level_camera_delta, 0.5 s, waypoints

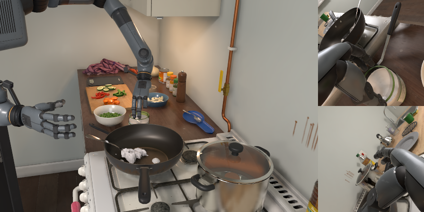R -253 375 803, 90 -1 43, 43 0 -90, 96, tips 17 -31 110, 31 124 112, 6 125 112, -20 125 109. L -74 543 1178, 0 100 0, 8 0 100, 72, tips 16 1 125, 27 -87 125, 6 -88 125, -14 -43 57. Camera 627, 1 40 92, 100 -3 0

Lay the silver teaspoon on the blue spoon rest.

R499499500t500500500i500500500m500500500r500500500 L447441505499500486522t501509498i501488500m500486500r500501505
